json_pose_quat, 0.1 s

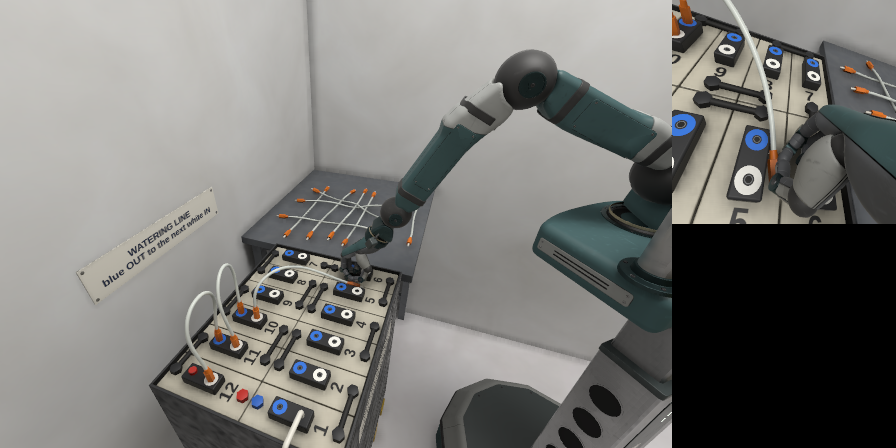R 338 527 874, -34 14 -93, 85 47 -24, 0, tips 18 39 104, 20 49 106, 7 43 68. Base. Camera -253 784 1479, 79 -28 -54, -34 -94 -1
{"arm": {"position": [0.338, 0.527, 0.874], "rotation": [0.187, -0.512, -0.838, 0.028], "gripper": 0.000, "thumb": [0.018, 0.039, 0.104], "index": [0.020, 0.049, 0.106], "middle": [0.007, 0.043, 0.068]}, "base": [0.000, 0.000, 0.000]}

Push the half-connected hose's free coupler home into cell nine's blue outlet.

{"arm": {"position": [0.333, 0.530, 0.870], "rotation": [0.186, -0.510, -0.840, 0.032], "thumb": [0.022, 0.062, 0.088], "index": [0.025, 0.029, 0.089], "middle": [0.007, 0.043, 0.065]}, "base": [-0.001, 0.000, 0.003]}
